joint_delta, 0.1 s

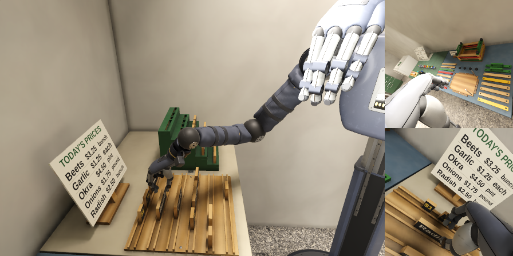R joints 11 32 9 89 7 -76 40, 521 -527 91, 0 0 -100, 67 -75 0, 22, tips 15 28 125, 24 65 125, 7 65 125, -10 41 66, -22 40 59. L joints 118 7 -81 87 81 -97 79, 505 -68 535, 0 0 -100, -100 0 0, 96, tips 15 12 123, 21 -106 124, 4 -106 125, -13 -107 122, -28 -104 102. Torso joints 803. Base. Camera 900 52 633, -62 -67 -41, -72 69 -3

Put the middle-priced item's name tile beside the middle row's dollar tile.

R509491492479492516504501t500500500i500500500m500500500r500500500l501500500 L500500500500501500500500
